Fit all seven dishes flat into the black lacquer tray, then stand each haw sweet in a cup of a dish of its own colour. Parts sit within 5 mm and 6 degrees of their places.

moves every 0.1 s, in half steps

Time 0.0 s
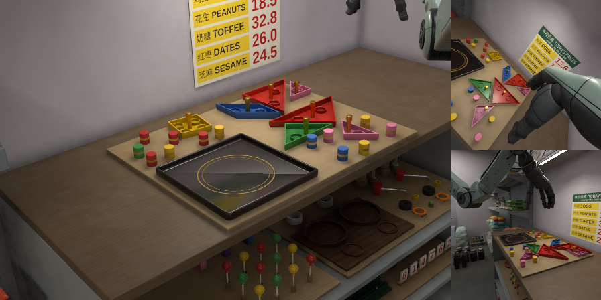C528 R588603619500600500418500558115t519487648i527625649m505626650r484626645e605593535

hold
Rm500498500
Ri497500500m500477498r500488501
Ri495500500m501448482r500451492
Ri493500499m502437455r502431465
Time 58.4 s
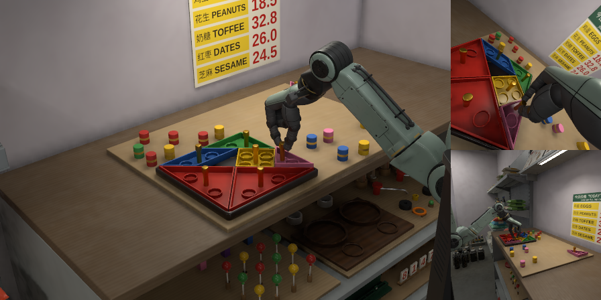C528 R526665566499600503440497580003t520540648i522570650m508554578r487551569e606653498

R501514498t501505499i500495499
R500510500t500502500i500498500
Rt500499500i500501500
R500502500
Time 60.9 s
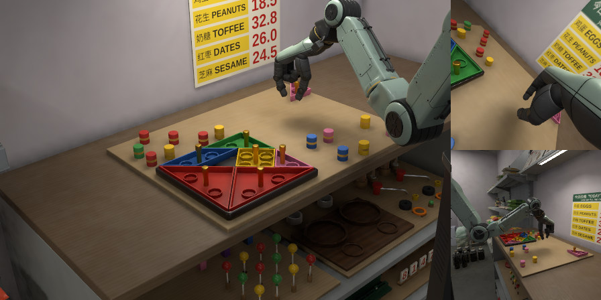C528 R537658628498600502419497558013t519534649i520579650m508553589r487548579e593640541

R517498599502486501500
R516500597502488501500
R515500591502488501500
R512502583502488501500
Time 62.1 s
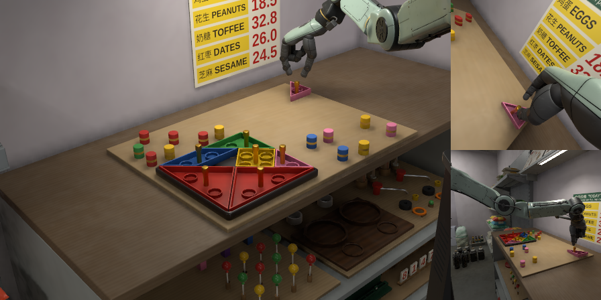C528 R544661673496600501408496539013t519534649i520579650m508553589r487548579e594602581

R502516504
hold
R498502499
hold
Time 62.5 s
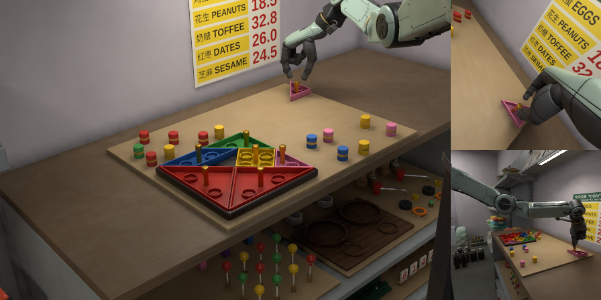C528 R545663673496600502408495539013t519534649i520579650m508553589r487548579e594601581

hold
R500512500t500502500i500498500
R498524499t500505500i500494500
R498524499
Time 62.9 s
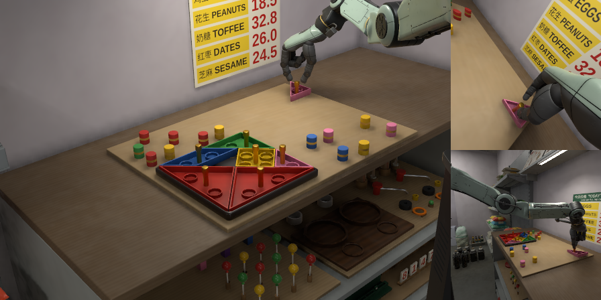C528 R544665673496600502408496539011t519535649i521578650m508553589r487548579e594600581

R500516500t500504500i501494500
R500508500t500504500i501494500
R500502500t500504500i501494500
Rt500501499i500498499
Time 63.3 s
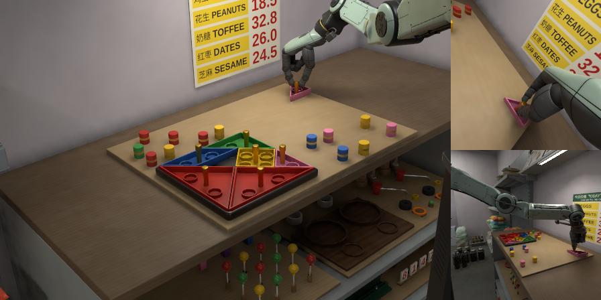C528 R544668673496600502408495539004t519539649i521571651m508553589r487548579e594600582

Rt501505498i501495498m500500498r500500498
Rt501507498i501494498m500500496r500500496
hold
R500496500i501494498m500500496r500500496
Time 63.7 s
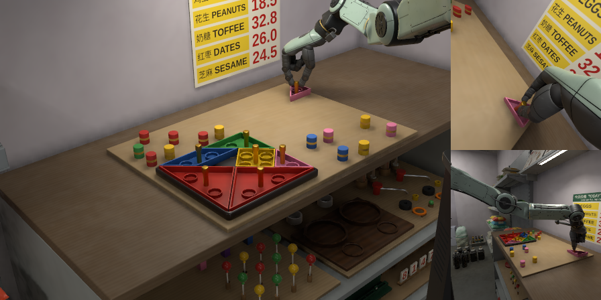C528 R544668673496600502408495539003t519540648i522570650m508553586r487548576e594600582

R501484498m500500496r500500497
R498468496m500500496r500500497
R492462486500502500500m500500496r500501497
R487460474500504500500
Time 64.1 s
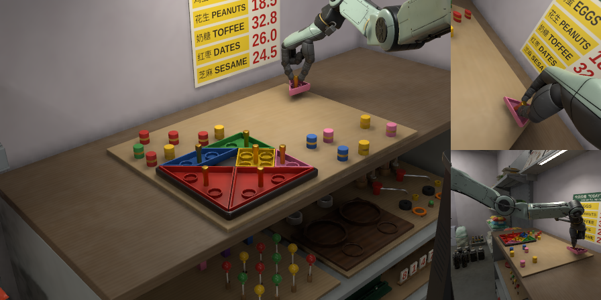C528 R543662672496600502408495540003t519540649i522570650m508553581r487549572e594604579

R486460469500506500500m500501497r500501498
R482462467500508500500
R476470454499510497500r500501498
R469478441498510499500
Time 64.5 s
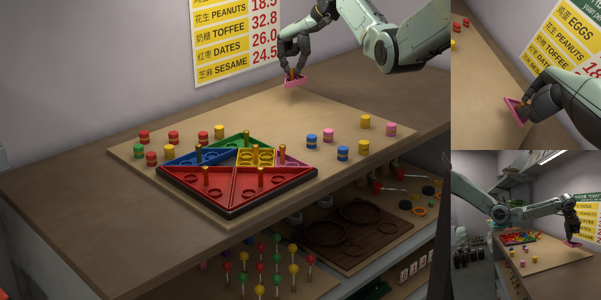C528 R540655665496600503411495544003t519540649i522570650m508554578r487550570e592615571

R465482432500512500500
R460486422501516498500
R454492411499518497500
R452498406498518499500
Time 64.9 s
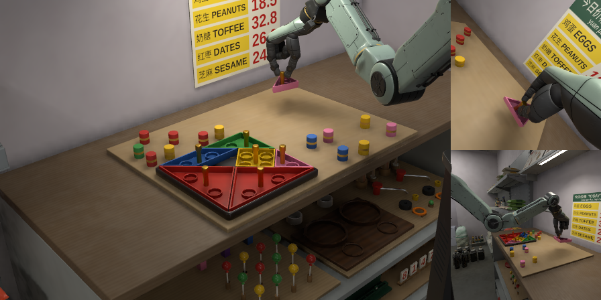C528 R532651649497600504416496554003t519540649i522570650m508554578r487551569e588628557

R451500405500518500500
R451502405500518500500
R451500405501520498500
R451500405499520497500
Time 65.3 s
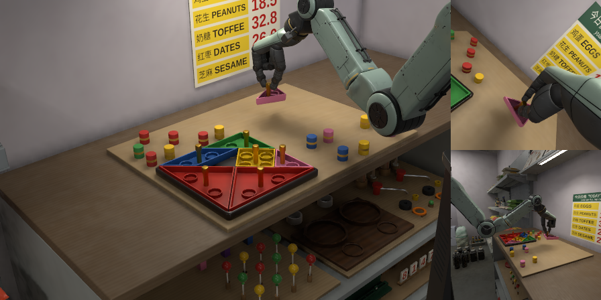C528 R521651628498600505425495566003t519540649i522570650m508554578r487551569e584637541

R451500405498518499500
R450500407500518500500
R451502405501518498500
R452502403501518498500
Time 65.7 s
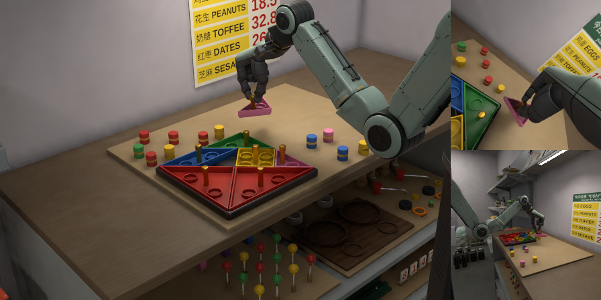C528 R510651607499600506436495576003t519540649i522570650m508554578r487551569e580642528

R451500405500518500500
R451500405500518500500
R451500405501520498500
R451502405501520498500
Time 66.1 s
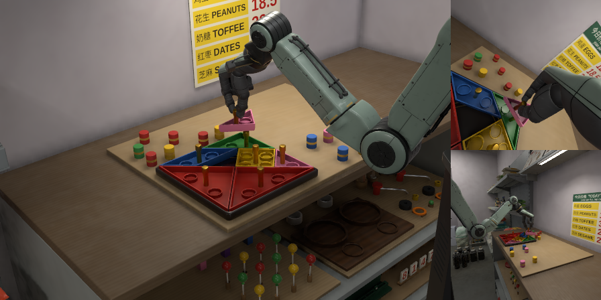C528 R498651583501600507450494586003t519540649i522570650m508554578r487551569e576644517

R451506408500518500500
R454518411500516500500
R462530425499514497500
R478536458498508499500
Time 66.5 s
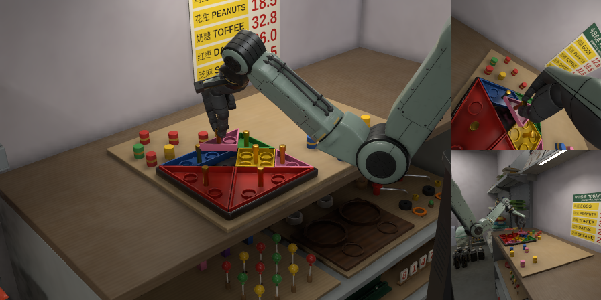C528 R488655564502600508461494592003t519540649i522570650m508554578r487551569e571644508

R493532484
R499518497
R500502500500500500500
R500498500
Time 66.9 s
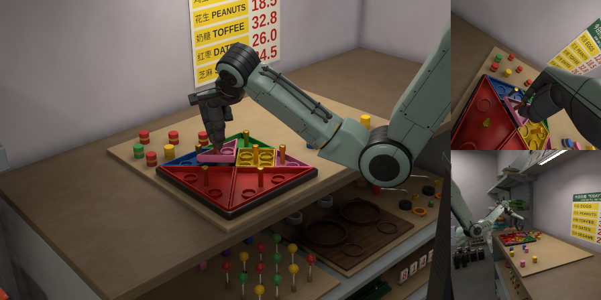C528 R487660562502600507462494592003t519540649i522570650m508554578r487551569e572645507

hold
hold
hold
hold
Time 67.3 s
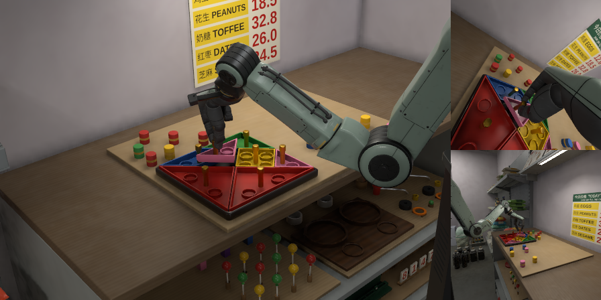C528 R486659562503600507462494593003t519540649i522570650m508554578r487551569e572645507

R500502500501500498500
R499508497505498496500
R499514497
R501518498
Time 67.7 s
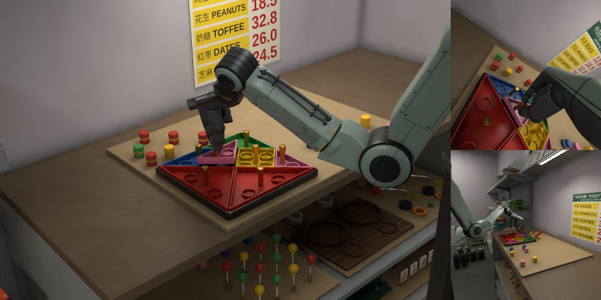C528 R486661562504599509462493592003t519540649i522570650m508554578r487551569e573645506

R500516500
R500516500
R500516500
R500514500
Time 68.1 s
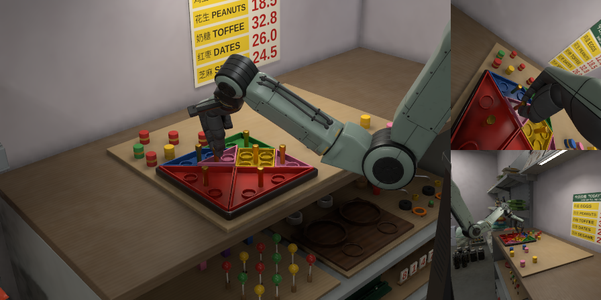C528 R486664562504599509462493592003t519540649i522570650m508554578r487551569e574646506

R503508499
R504504500t501505499i500496499
R502504501t500502500i500499500
Rt500499500i500501500
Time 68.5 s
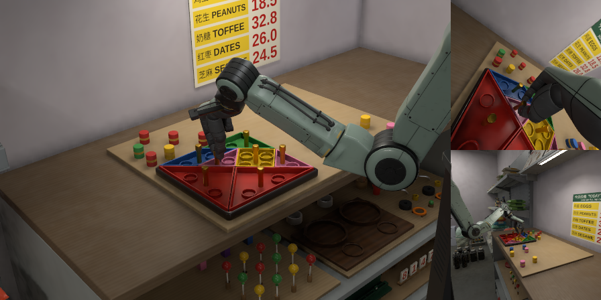C528 R487666562504599509462493592004t520540649i521571650m508554578r487551569e575646506

hold
Rt500499500
Rt500498500i500501500
Rt500497500i500503500
Rt500497500i499504500
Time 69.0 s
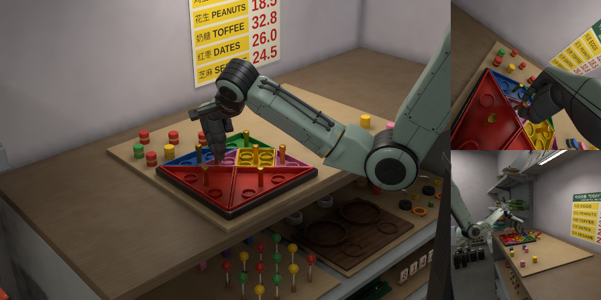C528 R487667562504599509462493592008t519537649i522574650m508554578r487551569e575646506

Rt500499500m500500501r500500501
R500498500m500501504r500499505
R497486501t500497500i499504500m500499508r500498507
R489474503500498500500t500499500i500501500r500498507
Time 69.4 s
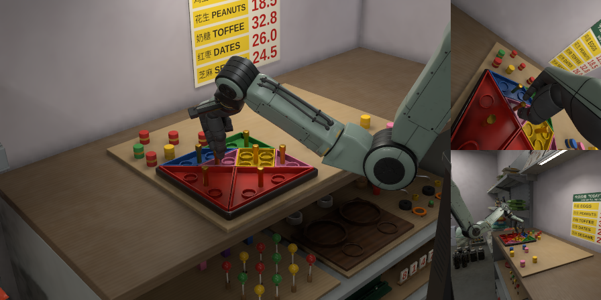C528 R487665562504599509462493592011t519535649i521577650m508554582r487549573e574646506

R461474512497488501500t500497500i499503500m500500503r500499505
R431482520496478502500t500494500i499506500m499500503r500500504
R412488526496474502500
R404496526495470504500
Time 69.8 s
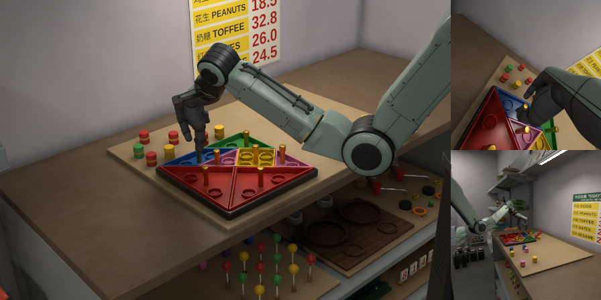C528 R470661566502600507447495584020t519529649i520583650m508553588r487548580e565640511

R404500528495470504500m500500502
R406504527495470504500
R412512526496472507500
R424520524498476508500
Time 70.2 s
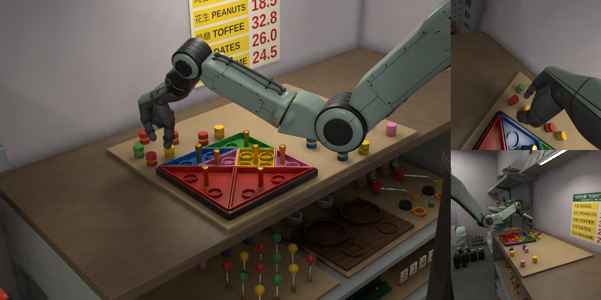C528 R450663572499600503430497571021t519528649i520584651m508553590r487548580e553631518

R454526513499486506500
R482526503
R497518501501498503500
hold
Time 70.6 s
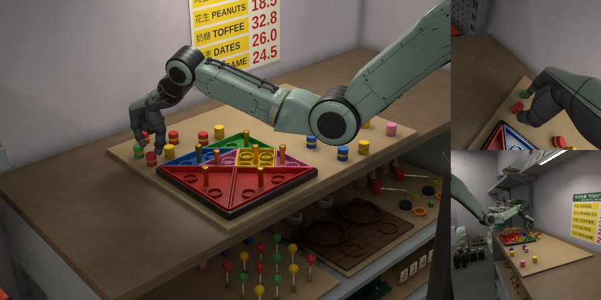C528 R446668573497600503427496568021t519528649i520584651m508553590r487548580e550628521

hold
hold
R501514498t501504500i501494500
R501524498t501506500i501493500
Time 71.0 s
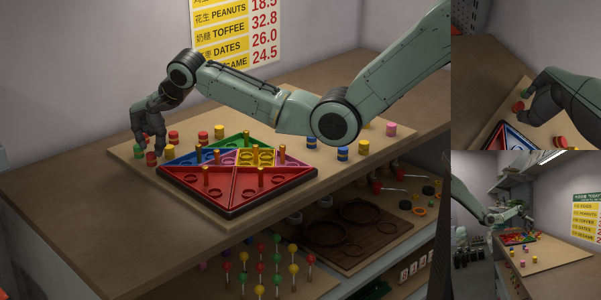C528 R446670573497600503427496568018t519530649i520581651m508553590r487548580e551629520

R501522498i501493500
R500514500t500504500i501493500
R500508500t500504500i501493500
R500502500t500501500i500496499
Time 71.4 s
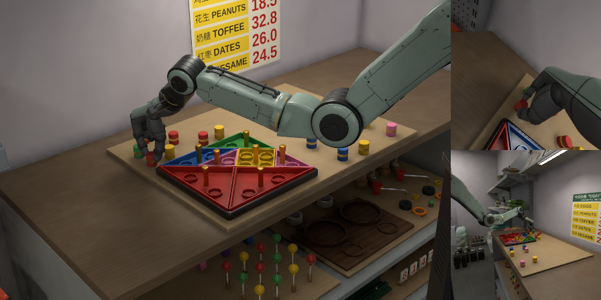C528 R446672573497600503427495568011t520534649i521576651m508553590r487548580e551629520

Rt500505499i500494498m500499497r500500498
Rm500500496r500500496
Rt501508498i501493498
Rt501507498m500500496r500500496
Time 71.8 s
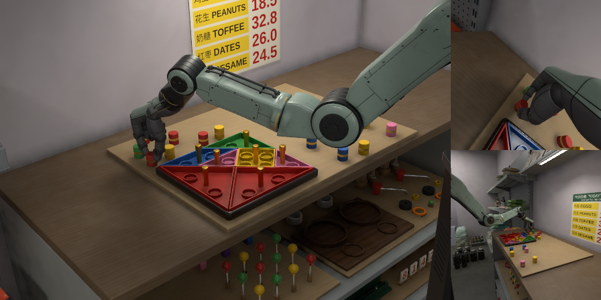C528 R446672573497600503427496568011t520534649i521574651m508553586r487548576e551629520

R500498500
R501484498m500500496r500501497
R507466492500504500500
R528450475500512500500
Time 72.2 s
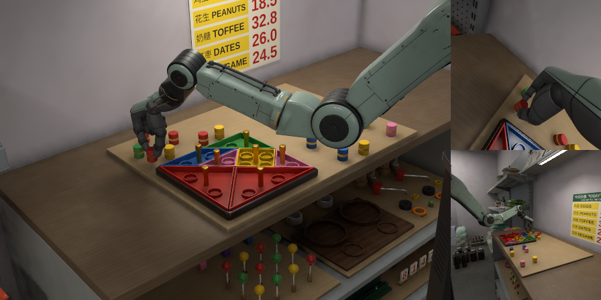C528 R447667572497600503428495570011t520534649i521574650m508553582r487549572e551629520

R551448455500520500500m500500498r500501499
R568464437500526500500
R577484429499530497500
R578502427499530497500
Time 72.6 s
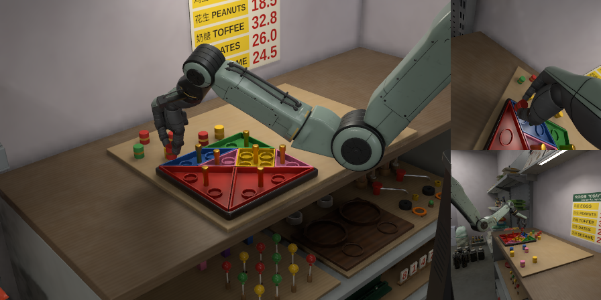C528 R460661560497600504441495581011t520534649i521574650m508553580r487550572e559637511

R571510432499528497500
R549520454499520497500
R525524477499510497500
R509518492
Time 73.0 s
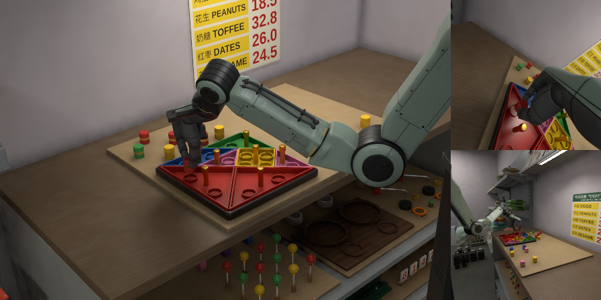C528 R471665549498600504454495589011t520534649i521574650m508553580r487550572e567643504

hold
hold
R501498498
hold
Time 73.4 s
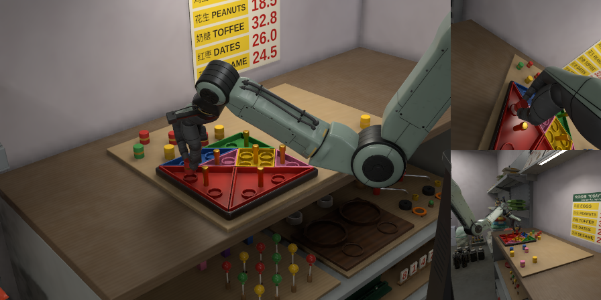C528 R472665549498600504454496589011t520534649i521574650m508553580r487550572e568643504

R500500500
hold
R500504500
R499508497
R501512498
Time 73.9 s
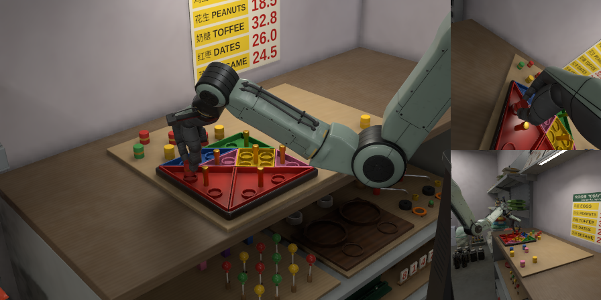C528 R471666549498600504454496589011t520534649i521574650m508553580r487550572e568643504

R500516500
R500516500
R500512500t501505499i501495499
R500508500t500502500i500498500
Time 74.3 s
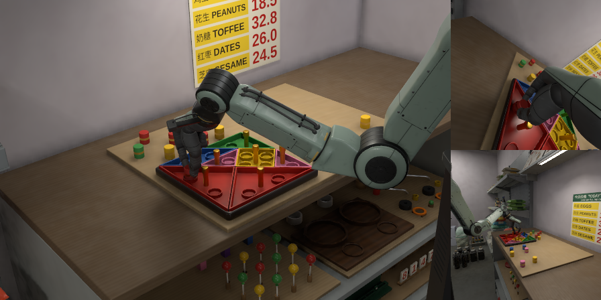C528 R471669549498600504454496589011t520534649i521574650m508553580r487550572e569644503

Rt500499500i500501500
hold
Rt500499500
Rt500499500i500501500
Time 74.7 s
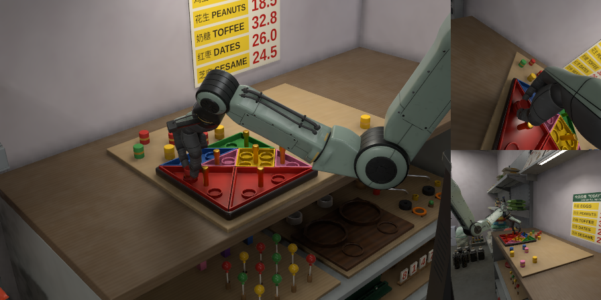C528 R471670549498600504454496589013t519532649i521576651m508553580r487550572e569644503

Rt500497500i499503500
Rt500496500i499506500m500500502r500499502
Rt500497500m500498504r500499505
Rt500500499m500498505r500499506
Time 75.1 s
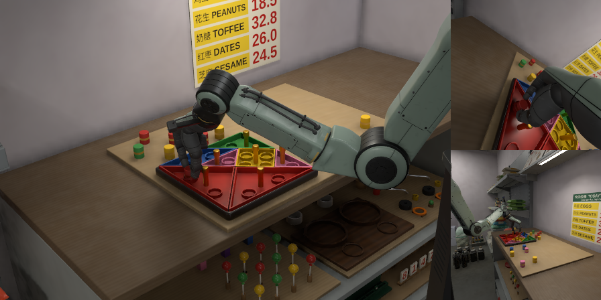C528 R471670549498600504454496589019t519529649i520581651m508552583r487549575e569644503

R500498500t500501500m500498505r500499505
R500486500t500499500i500502499m500500503
R495474504t500499500m500500503
R478470522500498500500m500501502r500500501
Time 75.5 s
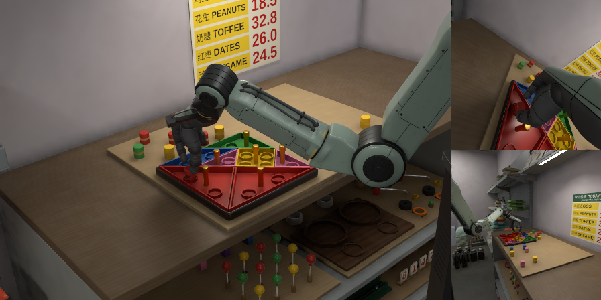C528 R471667549498600504454496589019t519529649i520583650m508551587r487548579e568643504

R457472542500494500500m500501502
R441482559500492500500
R434492568500490500500m500501501
R433496570499490502500
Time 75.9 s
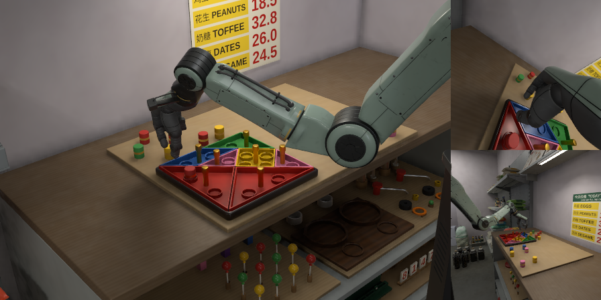C528 R457663563499600503448496586021t519529648i520584650m508552589r487548580e557636511

R433498570501490503500
R433500570502490501500
R432502567501490503500
R440508560501492503500
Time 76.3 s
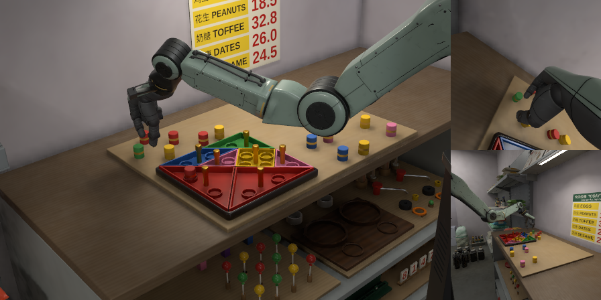C528 R442663578498600503442497582021t519529648i520584650m508552589r487548580e544623521

R451514550501492503500
R468518532
R486522513
R499518502
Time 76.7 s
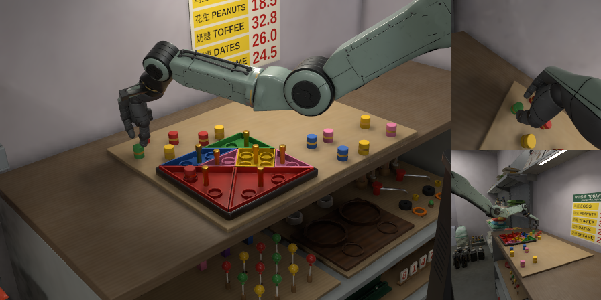C528 R437667584498600503440496580021t519529648i520584650m508552589r487548580e538614526

hold
R500500500
hold
R500502500t500501500
R500512500t500504500i500497500
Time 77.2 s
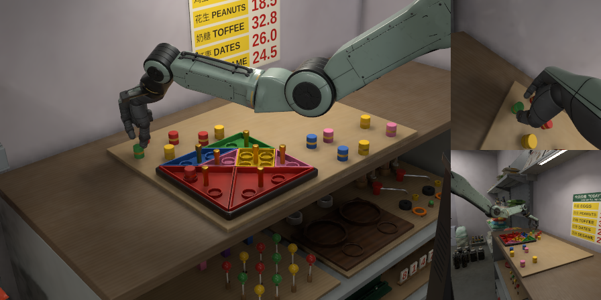C528 R437668584497600503440496580020t519529648i520584650m508552589r487548580e539615526

R500520500
R500520500t500504500i500496500
R500516500t500503500i500496500
Rt500503500i500496500
